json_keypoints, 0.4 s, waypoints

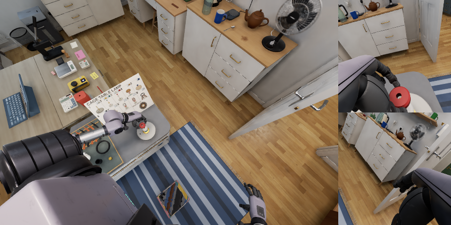R 387 -375 157, 21 12 -97, 91 34 23, 96, tips 15 -12 123, 26 106 124, 5 106 125, -16 106 122, -40 102 103. L 261 357 177, -2 -34 -94, -100 -7 4, 24, tips 15 -18 124, 23 -70 126, 5 -44 65, -12 -42 58, -28 -39 53. Base. Head 44 67. Camera 202 40 1008, 28 27 -92, 69 -72 0
{"right": {"points": [362.5, -389.4, 274.0, 334.4, -394.9, 143.8, 440.0, -355.4, 171.0], "thumb": [15.0, -12.1, 123.0], "index": [25.9, 105.5, 124.4], "middle": [5.0, 106.4, 125.3], "ring": [-16.1, 106.3, 121.7], "little": [-39.7, 102.1, 103.2]}, "left": {"points": [262.4, 397.9, 289.7, 238.7, 355.0, 178.0, 282.5, 358.1, 176.1], "thumb": [15.5, -18.3, 124.4], "index": [22.6, -70.4, 126.2], "middle": [5.0, -44.1, 64.7], "ring": [-11.6, -41.9, 57.7], "little": [-27.6, -39.4, 52.5]}, "base": [0.0, 0.0, 0.000], "head": [0.768, 1.172]}

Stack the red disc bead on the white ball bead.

{"right": {"points": [362.6, -389.4, 274.0, 334.5, -394.8, 143.9, 440.1, -355.3, 171.1], "thumb": [15.0, -12.0, 123.1], "index": [25.9, 105.4, 124.4], "middle": [5.0, 106.3, 125.3], "ring": [-16.1, 106.2, 121.8], "little": [-39.7, 102.0, 103.2]}, "left": {"points": [265.0, 396.8, 282.5, 247.9, 355.1, 170.3, 277.2, 357.2, 168.9], "thumb": [16.6, -25.5, 123.4], "index": [21.5, -62.7, 124.7], "middle": [5.0, -44.0, 64.9], "ring": [-11.8, -41.8, 57.8], "little": [-27.8, -39.3, 52.7]}, "base": [0.2, 0.0, 0.000]}
